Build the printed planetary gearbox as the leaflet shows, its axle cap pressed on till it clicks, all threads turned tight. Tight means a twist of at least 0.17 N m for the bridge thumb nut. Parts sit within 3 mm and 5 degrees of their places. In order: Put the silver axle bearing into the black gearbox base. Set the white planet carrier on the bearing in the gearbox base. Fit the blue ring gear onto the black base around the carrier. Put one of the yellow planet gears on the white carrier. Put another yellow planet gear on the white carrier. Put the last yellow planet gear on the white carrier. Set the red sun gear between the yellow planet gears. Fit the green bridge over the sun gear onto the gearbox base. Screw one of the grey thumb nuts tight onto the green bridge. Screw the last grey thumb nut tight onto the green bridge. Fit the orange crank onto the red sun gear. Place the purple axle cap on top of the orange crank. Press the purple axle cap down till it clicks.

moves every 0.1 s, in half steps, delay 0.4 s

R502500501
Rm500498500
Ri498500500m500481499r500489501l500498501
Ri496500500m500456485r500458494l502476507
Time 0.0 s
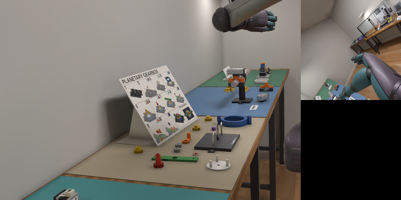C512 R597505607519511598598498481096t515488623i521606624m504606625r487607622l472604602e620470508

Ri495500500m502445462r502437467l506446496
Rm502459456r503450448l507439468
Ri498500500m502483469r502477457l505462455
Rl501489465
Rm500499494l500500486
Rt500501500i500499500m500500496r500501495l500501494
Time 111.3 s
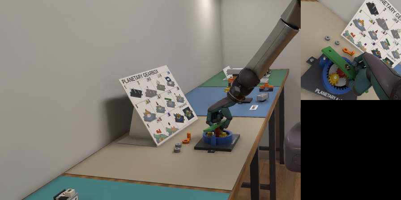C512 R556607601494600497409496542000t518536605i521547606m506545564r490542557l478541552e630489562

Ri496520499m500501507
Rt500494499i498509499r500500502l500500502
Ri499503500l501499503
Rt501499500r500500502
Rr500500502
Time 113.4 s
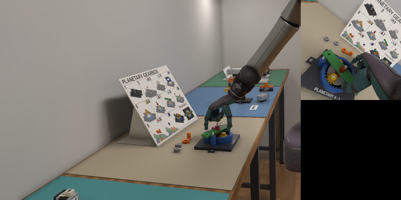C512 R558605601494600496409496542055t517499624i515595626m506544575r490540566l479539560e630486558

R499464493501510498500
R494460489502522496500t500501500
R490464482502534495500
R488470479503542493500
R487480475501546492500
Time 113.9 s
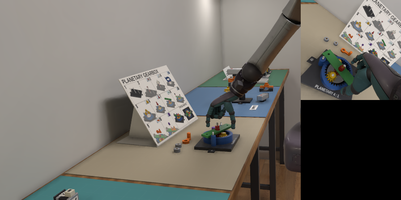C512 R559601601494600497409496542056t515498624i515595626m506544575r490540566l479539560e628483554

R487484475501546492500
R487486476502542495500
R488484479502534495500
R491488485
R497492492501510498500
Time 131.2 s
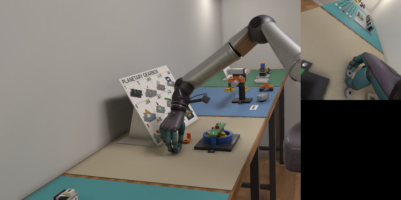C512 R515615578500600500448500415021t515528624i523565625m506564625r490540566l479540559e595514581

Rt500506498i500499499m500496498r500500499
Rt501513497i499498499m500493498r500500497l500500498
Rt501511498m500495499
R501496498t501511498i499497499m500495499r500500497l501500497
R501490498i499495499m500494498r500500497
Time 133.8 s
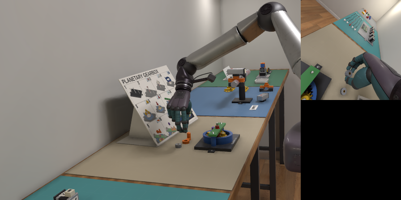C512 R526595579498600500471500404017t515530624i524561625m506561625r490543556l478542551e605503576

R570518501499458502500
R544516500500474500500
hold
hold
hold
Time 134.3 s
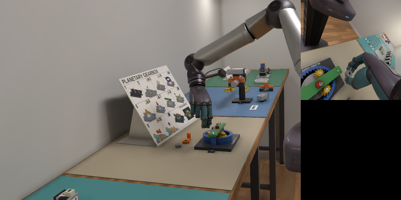C512 R544594579495600500515500401016t516529624i524561625m506561625r490543556l478542551e611502576

R503500499
hold
hold
R502502496
R502506496502502501500
R502512496
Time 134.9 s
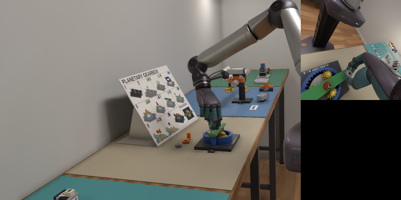C512 R548596579495600499523500403016t516529624i524561625m506561625r490543556l478542551e612502576

R503514499
R503514499
R501510498
hold
R501502498
hold
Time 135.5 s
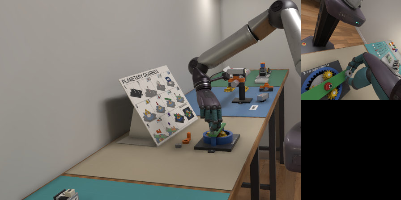C512 R548598579495600500522501403016t516529624i524561625m506561625r490543556l478542551e612503576

hold
R501500498498546495500
R498500499498594490500
R498500499498634490500
R500500500498650495500
R500500500498654499500
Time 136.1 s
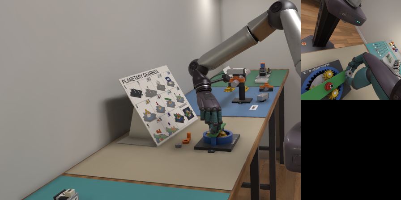C512 R548599579495600500522501402016t516530624i524561625m506561625r490543556l478542551e612503576

R502500501499654502500e557428418
R502500501499654502500
R502500501500654500500
R502500501500654500500
R503500499500652500500
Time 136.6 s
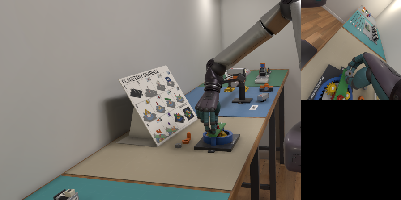C512 R548599579500600500436500423016t515530624i524561625m506561625r490543556l478542551e624492566

R503500499502644501500
R503500499502636501500
R502500501502632501500e414466423
R500498500502632501500e412478442
R502498501502634501500
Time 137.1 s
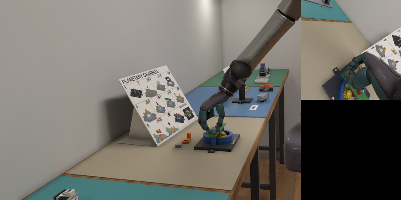C512 R548599579500600499402500519016t515530624i524561625m506561625r490543556l478542551e624479548

R502498501501640498500
R503500499499646497500
R501500498499650497500
R501500498499652497500i498496499
R501500498498652499500
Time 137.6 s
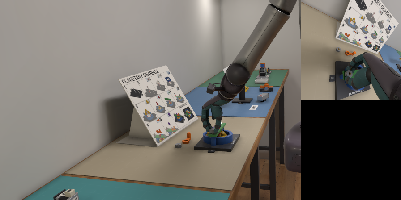C512 R548599579498600500457499590016t515529624i524560625m506561625r490543556l478542551e609475538

R501500498498654499500
R499500497498654499500
R499500497498652499500
R499500497498652499500
R500500500498652499500
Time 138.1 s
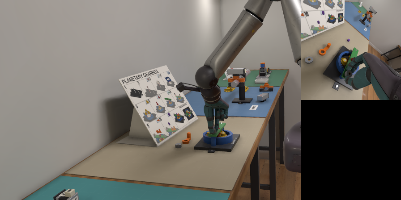C512 R548599580499600500557500582017t516529624i523561625m506560625r490543556l478542551e593483547

R500500500497652501500e505552571
R500500500497636501500e534550579
R500500500497592501500
hold
R500500500500516500500
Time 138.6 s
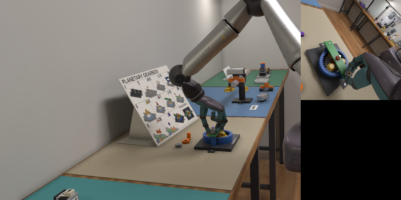C512 R549599579500600501599500490017t516529624i523561625m506560625r490543556l478542551e586493558

hold
hold
Rt500513496i500497499m500495498
Rt500506499i500499500m500498499
Rt500499500i500501500m500501500
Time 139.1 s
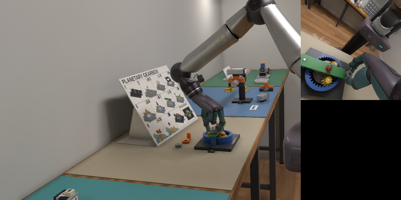C512 R549599579500600500582500442017t515529624i523560625m506560625r490543556l478542551e590497565

Rt500498500i500503500m500503500
R497500501t500496500i500505500m500505500
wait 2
Rt500501499i500502500m500503500r500498503l500498504
R500500500499496502500i500502500r500499503l500499503e506504507
R502500501499460502500t500501500r500498506l501498506e509510513
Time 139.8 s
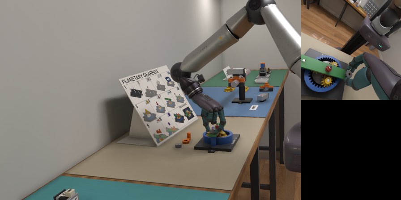C512 R549599579500600500582500442025t515524625i523564625m507564625r490543556l478542551e590497565

R503500499500414500500t500501500i500501500r500499504l501499503
R503498499502374501500l500500502
R499498497502352501500r500500502l500500502
R498496499502346501500r500500502l501499502
R500498500503344499500i500501500r500500502l501499503
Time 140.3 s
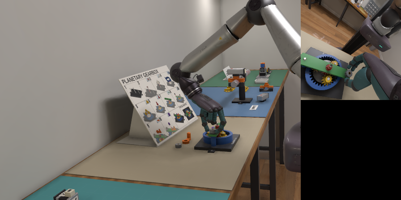C512 R548599579500600500587500451028t515525624i523567625m507568625r490541561l478540555e591498567

R500498500503344499500r500500502
R503498499503344499500
R503498499501344498500r500499501
R501498498501344498500
R501498498500344500500
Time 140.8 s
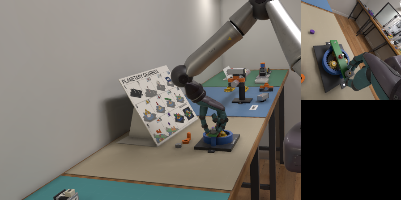C512 R548599579499600500588501547028t515525624i523568625m507568625r490541564l479539559e594490559

R502498496502344501500
R504498495502344501500
R504500495500344500500e581480471
R506500496500344500500
R504498500499344502500
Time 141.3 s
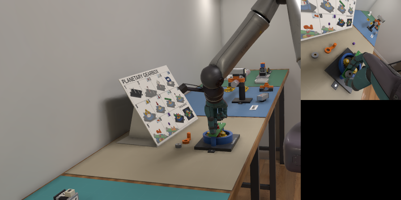C512 R548599580500600500499500600028t515525624i523568625m507568625r490540566l479539560e611480548

R504496502499344502500
R505496502499344502500
R507498503500344500500
R509500504500346500500
R507502503498346499500e467560591
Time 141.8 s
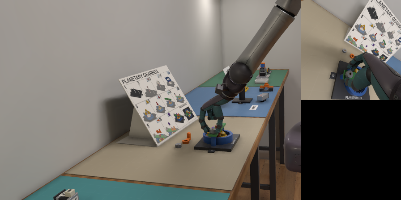C512 R547599579500600500411500545028t515525624i523568625m507568625r490540566l479539560e622478546

R505502504498346499500
R505500504499344497500
R502500505501344498500
R501498503501344498500
R501500503501348498500
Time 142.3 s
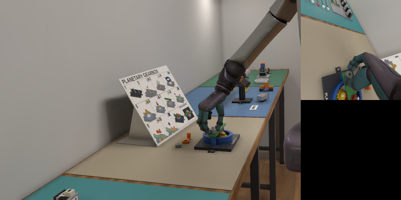C512 R548599579499600501419500442028t515525624i523568625m507568625r490540566l479539560e618487561

R499498502499384497500
R497498501499432497500
hold
hold
R500500500
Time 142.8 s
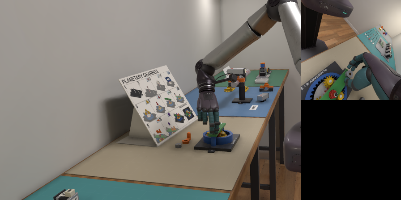C512 R549599579499600501513501401028t515525624i523568625m507568625r490540566l479539560e605499572

hold
hold
Rt500503500i500498500m500498500
Rt500504500i500497500m500496500
Ri500497500
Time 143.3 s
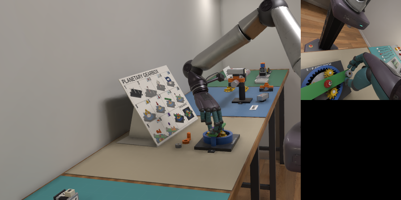C512 R548599579500600500532500405028t515525624i523568625m507568625r490540566l479539560e602500572

Rt500503500i500496500m500496500
Rt500499500m500496500
Ri500496500m500499500
Ri500496500m500501500
Ri500496500
Rt500503500i500500499m500498500
Rt500507499i499499499m500496499r500501498l500501498
R500498500500502500500t500505499r500500497l501500497
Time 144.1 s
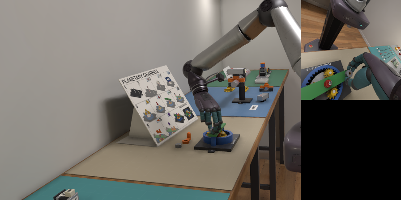C512 R548599579500600500532500405021t515527624i524562626m507564625r490540566l479539560e602500573

R501498498500538500500t500505499i500497500r500500497l501500497
R501498498499586502500t500505499r500500497l501500497
R501498498499628502500t500506499i500496499m499496499r500500497
R502498501499648502500t500508498i499496499m499495499r500500497l500500498
R500498500500654500500t501509498i499495499r500500497l500500498
R500498500500656500500l500501498
R500498500500656500500t501510498r500501498l500501498e549432417
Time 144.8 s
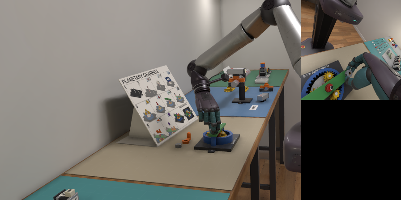C512 R548599579500600500497500400018t515529624i524562625m507562625r490540561l479539555e608497571

R502498501499656502500m500496498
R502500501501656503500r500501498l500501499
R502500501502656501500t502512497m500496498l500501499
R502500501500656500500t502513496r499501499
R502500501500656500500r499501499l500501499
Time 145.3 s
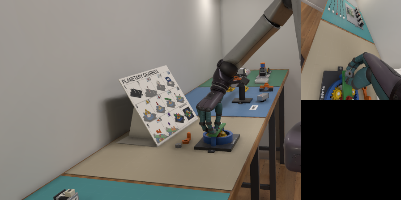C512 R548599579500600500411500455017t515528625i524561625m506561625r490541558l479540552e620485558

R503500499500656500500r499502499
R503498499501656498500e458498496
R503498499501656498500
R501498498501656498500
R501500498501656498500
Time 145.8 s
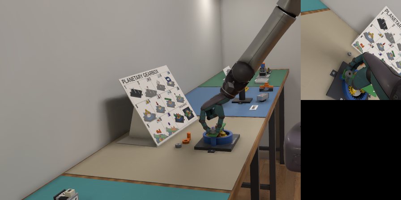C512 R548599579499600499419500558017t515529624i524560625m506561625r490542556l478542551e622478545

R501500498501656498500e402546556
R501500498499656497500
R499500497499656497500
R499500497499656497500i499495498
R499500497499654497500
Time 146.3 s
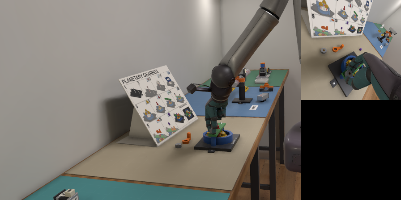C512 R548599580499600500514500599017t515529624i524561625m506561625r490543556l478542551e606481551

R499500497498654499500
R501500498498654499500
R500500500498656499500
R500500500498652499500e511540549
R500498500500618500500
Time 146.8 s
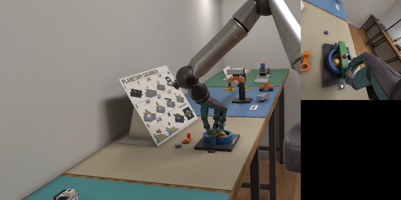C512 R548600579500600500594500534017t515529624i524561625m506561625r490543556l478542551e591492560

R500498500500570500500
hold
hold
hold
hold
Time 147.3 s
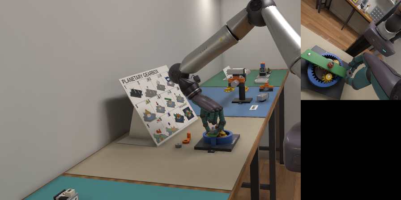C512 R548600579500600500584500445017t515530624i524561625m506562625r490543556l478542551e592499568

Rt502507499i499497499m500496499
Rt500501500i500499500m500499500
Rt500498500i500502500m500502500
Rt500496500i500504500m500504500
Rt500496500m500504500
Rt500498500
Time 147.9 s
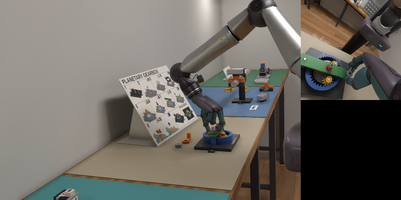C512 R548600579500600500582500442018t515529624i524562625m506562625r490543556l478542551e592499568

Ri500503500m500502500r500499504l500499503
Rm500502500
R503500499500482500500r500498507l501498506
R503500499499438502500r500500504l501499503
R501500498500392500500r500501503l500500503
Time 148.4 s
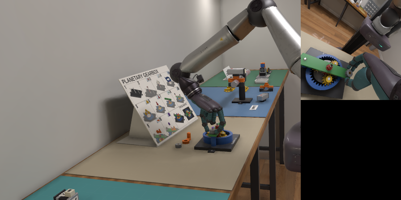C512 R548600579500600500582500443026t515526624i524566625m506567626r490543557l478542551e592499568

R502498496500360500500r500500502l500500502
R501498498502348501500
R501498498502344501500e525458465
R501498498502344501500r500499501l501500501
R501498498501344498500
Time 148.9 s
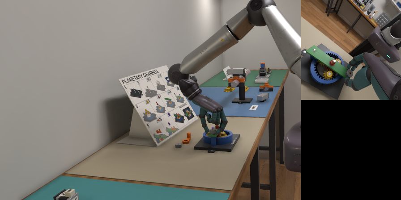C512 R548600579499600500599500485028t515525624i524568625m506568626r490542563l478540557e590497566

R501498498503344499500r500499501
R503498499503344499500r500500501l500499501
R503498499502344501500
R503498497500344500500e603456448
R502498496500344500500
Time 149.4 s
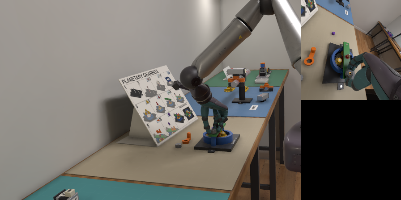C512 R548600580499600500560501580028t515526624i524568625m506568626r490540565l479540559e599488558

R504498495500344500500
R504498495502346501500
R505500498502350501500
R503498499501352503500e501496489
R502496501499352502500
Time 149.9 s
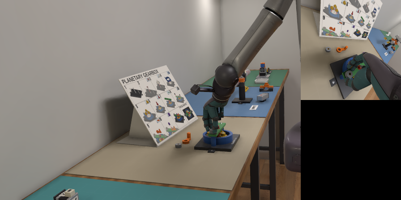C512 R548600580500600500457500590028t515525624i524568625m506568626r490540566l478539560e617479548

R504496502499348502500
R505498502498346499500
R509500504498346499500
R506500505498346499500
R506500505498346499500
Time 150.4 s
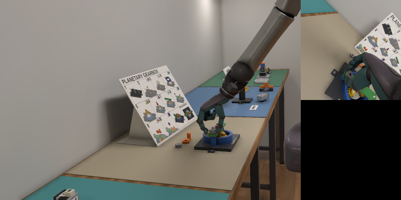C512 R547599579500600501400500507028t515525624i524568625m506568626r490540566l478539560e619479547

R503500503498344499500
R502500505501344498500
R500500504501346498500
R498498504501356498500
R497498501499398497500
